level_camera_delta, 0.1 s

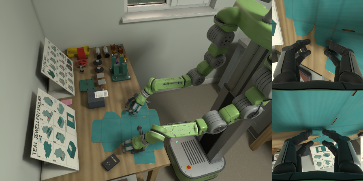R -11 1003 772, -64 72 -28, 22 -17 -96, 26, tips 18 -21 146, 18 21 147, -18 21 147, -18 -21 147. L -4 1003 486, -56 83 6, 82 53 22, 39, tips 18 28 147, 18 -27 146, -18 -27 146, -18 27 147. Base. Camera 1893, 3 72 69, 100 -4 0

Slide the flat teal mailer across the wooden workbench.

R515503502500500499502t501498500i500500500m500500500r500500500 L507503502500500500499t500500500i500500500m500500500r500508501 B500500500
